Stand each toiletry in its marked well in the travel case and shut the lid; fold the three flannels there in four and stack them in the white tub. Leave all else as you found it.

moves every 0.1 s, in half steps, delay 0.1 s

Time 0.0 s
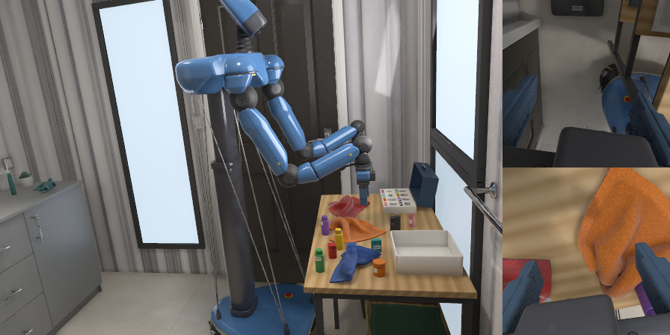C515 R601649644500600500467500406094e525615650 L631654779500600500467500406094e556617762

hold
B501505500
B502516500
B504531500
B506542500
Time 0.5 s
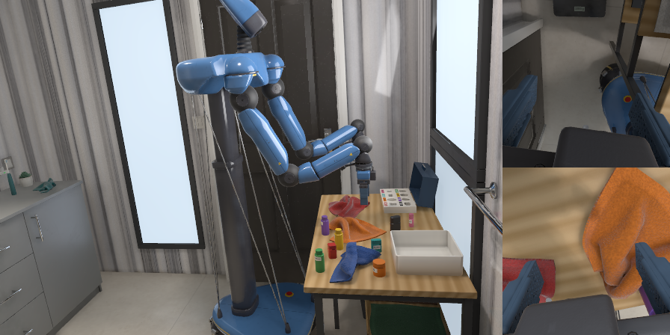C515 R602649646500600501467501406094e526615653 L633653782500600501467501406094e558617765

B506546500
B506544500
B505536500
B503522500
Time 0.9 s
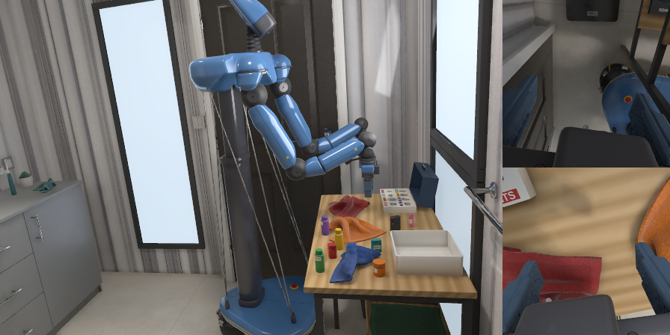C515 R613649667500600499467499406094e535615670 L643655802500600499467499406094e566617782

hold
L494492489
hold
hold
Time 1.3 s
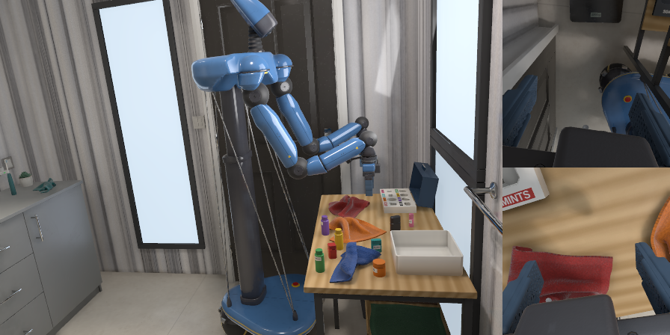C515 R613649668500600500467500406094e538615675 L644654803500600500467500406094e569617788

hold
hold
hold
hold
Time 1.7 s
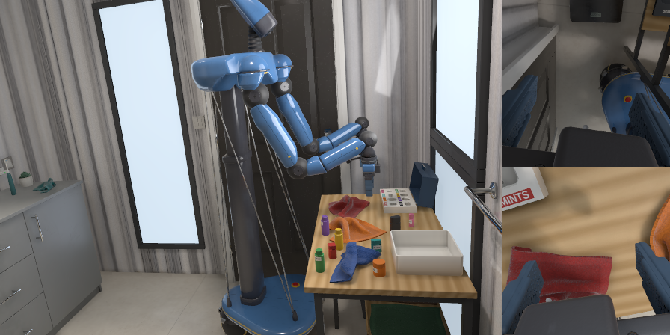C515 R614649669500600500467500406094e538615675 L644655804500600500467500406094e569617787

hold
hold
R500502500 L500502500
R501512502e500512500 L501514502e500512500
